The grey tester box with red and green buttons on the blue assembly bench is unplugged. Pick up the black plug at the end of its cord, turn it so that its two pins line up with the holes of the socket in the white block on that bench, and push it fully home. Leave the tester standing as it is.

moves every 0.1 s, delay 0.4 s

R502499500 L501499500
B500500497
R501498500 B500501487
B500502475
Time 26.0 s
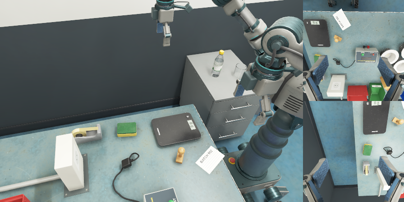C546 R512613446500600501522501402096e577580488 L566609348500600500522500403096e631573303

B499503463
B499504451
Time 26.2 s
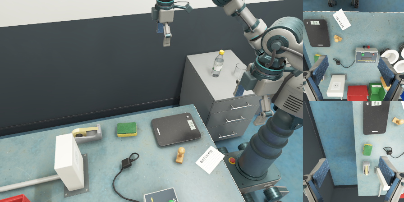C546 R512613446500600501522501402096e577580488 L566609349500600500522500403096e631573303

B500505441
B500506434
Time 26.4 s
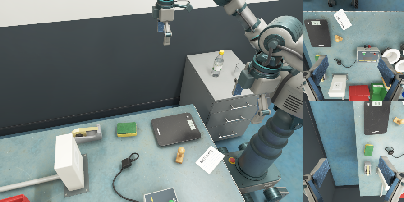C546 R513613450500600501519501402096e578580489 L565609351500600500520500402096e629573303

B499506428
B499506424
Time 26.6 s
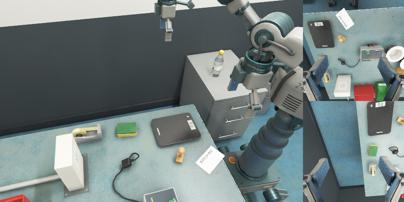C546 R516613458500600501513501401096e583580493 L562609356500600500514500401096e624573304

B499506422
B499506424
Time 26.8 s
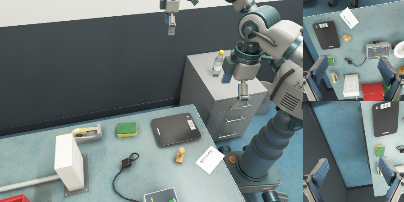C546 R522613470500600501504501400096e591580498 L557609365500600500504500400096e615573307

B499506427
B500506431
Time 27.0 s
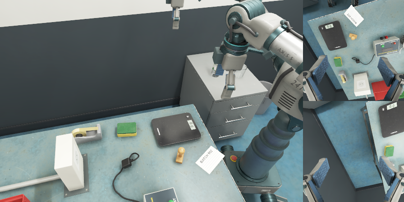C546 R529613484500600500493500400096e601580504 L553609375500600500493500400096e605573311

B500505439
B499504448
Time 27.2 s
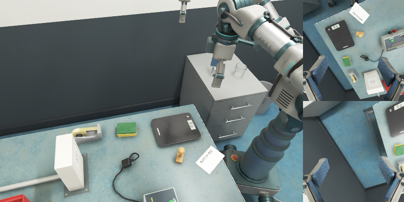C546 R540613498500600500481500402096e613580509 L551609387500600500482500402096e594573318

B499503459
L502498498 B500503471
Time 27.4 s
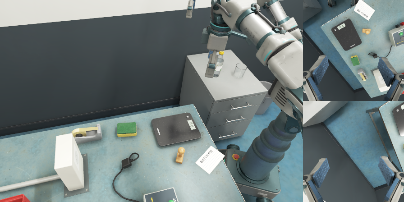C546 R550613510500600500471500404096e625580513 L549609398500600500471500404096e585573324

B500502483
R500499498
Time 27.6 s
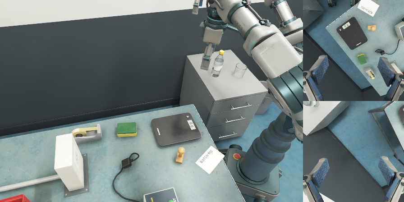C546 R560613518500600500462500407096e635580515 L549609407500600500463500407096e577573331

hold
hold
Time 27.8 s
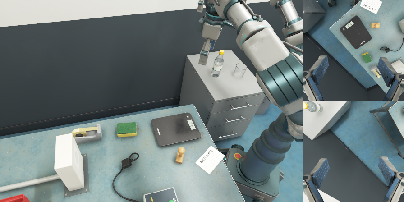C546 R567613523500600500457500410096e642580516 L549609413500600500458500409096e573573336

hold
hold
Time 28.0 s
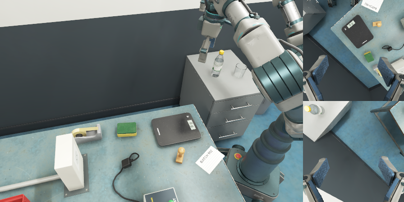C546 R569613525500600500455500411096e645580516 L550609415499600500456500410096e571573338

L492506493500498500497
L482514486500496500494
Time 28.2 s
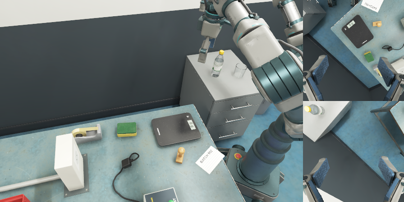C546 R569613524500600500455500410096e645580516 L549609414500600500456500410096e571573338

L471523478500494500500
L463529473500492500497e488518483
L460533470500491500500e488520483
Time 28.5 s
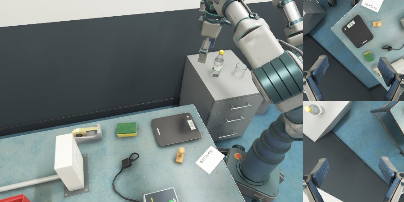C546 R569613524500600500455501410096e645580516 L549609414500600500456500410096e571573338

L461534470500491500497e488521484
L462535472500491500500e489521486
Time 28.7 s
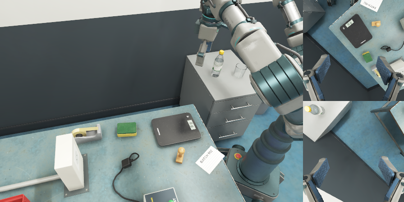C546 R569613524500600500456500410096e645580516 L546612412500600500459500409090e569575336

L462536473500490501497e488523488
L463538473500490501500e484530488
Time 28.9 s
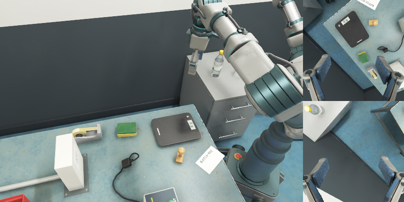C546 R569613524500600500456500410096e645580516 L538618406500600500464500407087e567579332

L464539474500491501497
L465539475500491501500
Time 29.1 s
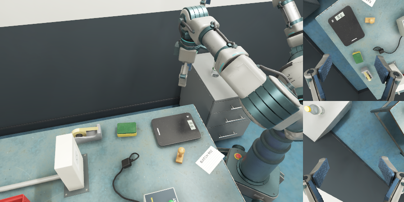C546 R568613524500600500456500410096e645580516 L529626400500600500470500404084e564583328

L466540475500490501497e487529495
L467542476500490501500
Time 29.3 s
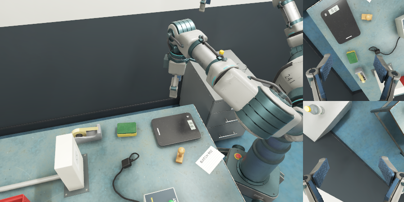C546 R568613524500600500456501410096e645580516 L521634394500600500477500403081e562588325

L467544477500490501497
L469544478500490501500
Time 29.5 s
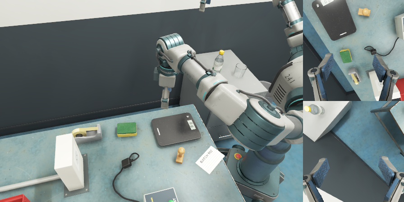C546 R568613524500600500456501410096e645580516 L512643388500600500484500401078e559594322

L470544479500490501497e489528504
L470546479500490501500
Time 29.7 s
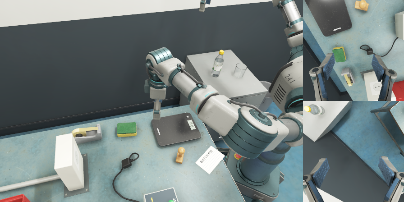C546 R568613524500600500456501410096e645580516 L505652383500600500491500400074e556600320

L472546480500490501497
L476541484500492501500
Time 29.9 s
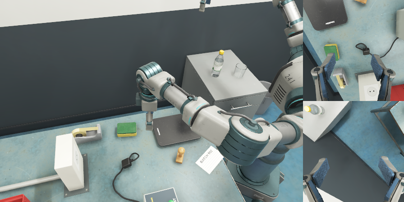C546 R568613524500600500456501410096e645580516 L499659379501600500497500400073e554606320

L481535487500493502497
L486526491500494502500
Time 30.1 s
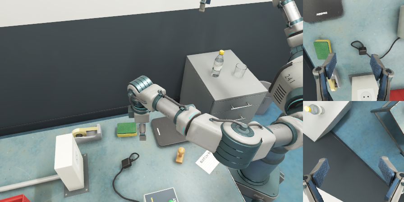C546 R568613524500600500456501410096e645580516 L491672373501600500506500400068e552611320

L490517494500496501500
L495508498500498501500
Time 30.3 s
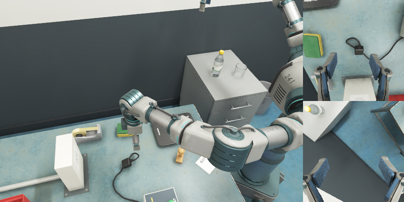C546 R568613524500600500456501410096e646580516 L485682368501600500513500401065e550617322

hold
hold
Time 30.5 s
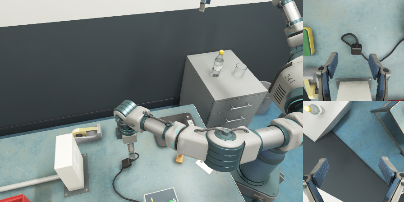C546 R568613524501600500456501410096e646580516 L480691365501600500518500402062e548622323

hold
hold
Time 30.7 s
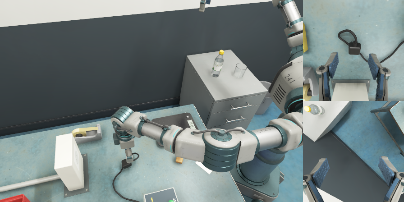C546 R568613524501600501456501410096e646580516 L477695363501600500522500402062e547624325

hold
L503496501
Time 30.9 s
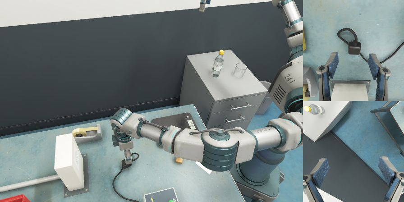C546 R568613524501600500456501410096e646580516 L477696363500600500522500402062e547625325

hold
L502496501
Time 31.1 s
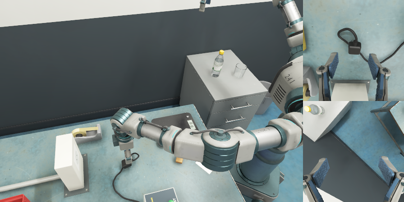C546 R568613524501600500456501410096e646580516 L477696363500600500522500402062e547625325

hold
L502498501
hold
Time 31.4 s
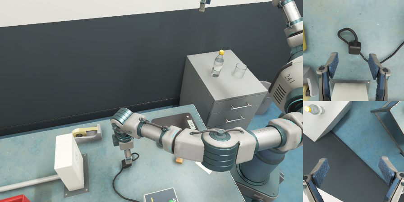C546 R568613524501600500456501410096e646580516 L477696363500600500522500402062e547625325

L500502499
L497509498501501500500
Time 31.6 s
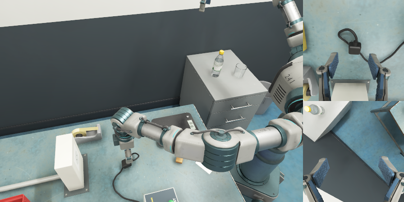C546 R568613524501600500456501410096e646580516 L477695363500600500522500402062e547624325

L495517497501502500500
L494523497500503500500e494513515
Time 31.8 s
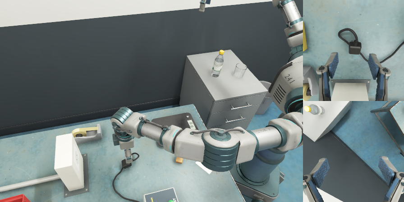C546 R568613524501600500456501410096e646580516 L477695364500600500522500402062e547624325

L495524498
L498521499500501501500
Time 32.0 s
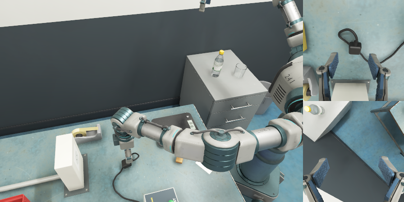C546 R568613524501600500456501410096e646580516 L477696363500600500522500402062e547625325

L500516499
L501511500
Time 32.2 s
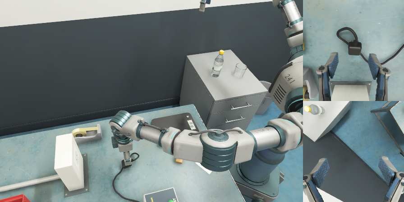C546 R568613524500600500456501410096e646580516 L476700363500600501521501402062e546627326

L502506500
hold
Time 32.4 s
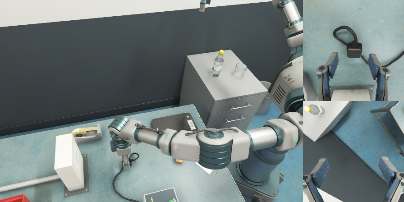C546 R568613524501600500456501410096e645580516 L474706362501600501519501402062e545630329

hold
L502498501500500500460
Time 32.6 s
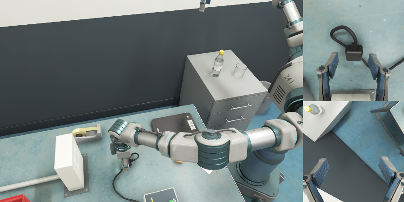C546 R568613524501600500456501410096e645580516 L474710362500600501519501402062e545632330

L502498501500500500460
L502498501500500500460
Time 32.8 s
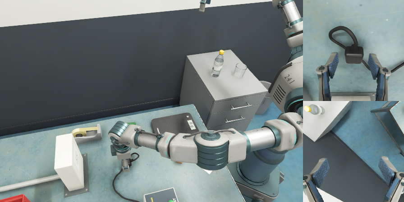C546 R568613524501600500456501410096e645580516 L474712362500600501519501402062e545633330

L502498500500500500460
L502497500500500500490
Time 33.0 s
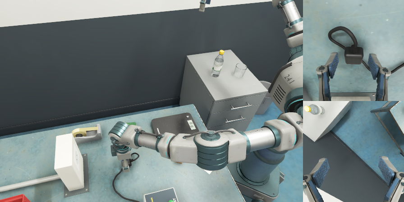C546 R568613524501600500456501410096e645580516 L474712362500600501519501402062e545633330

L502497500500500500490
L501498500500500500490
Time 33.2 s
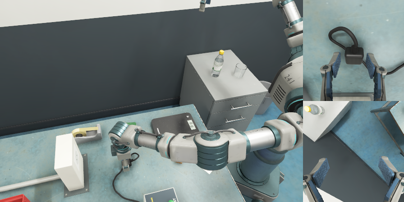C546 R568613524501600500456501410096e645580516 L474712362500600501519501402045e545633330

hold
hold
